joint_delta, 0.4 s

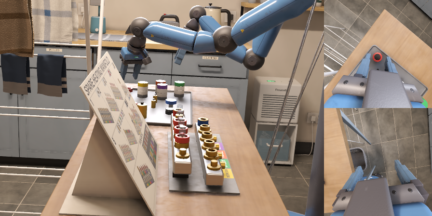R joints 17 12 119 6 -111 -13, 518 -323 952, 34 0 -94, 0 -100 0, 94. L joints -14 48 53 19 -83 -49, 718 -16 931, 19 -38 -90, -89 -45 0, 44. Torso joints 667. Base. Camera 576 1924 1338, 0 -96 -27, -100 -2 5

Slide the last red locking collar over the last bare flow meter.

R500500499501500500500 L495514469502515487500 B500500500
